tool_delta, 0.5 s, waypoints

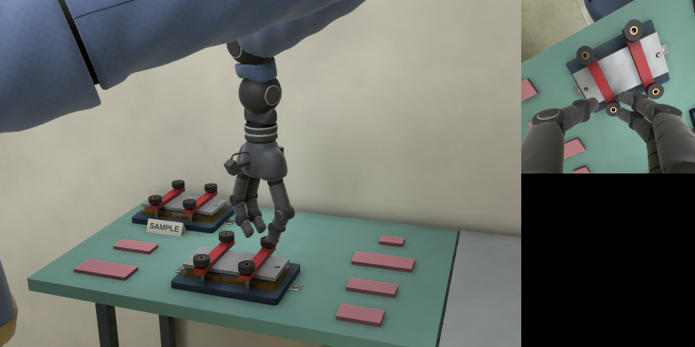R -5 477 1122, 0 100 1, -65 0 76, 32, tips 0 -28 177, 15 27 178, -15 26 178. Base. Camera 1376, -1 31 95, 100 2 0

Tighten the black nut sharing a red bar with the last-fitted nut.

R531484496500501414499t500501499i500500500m500500500 B500500500
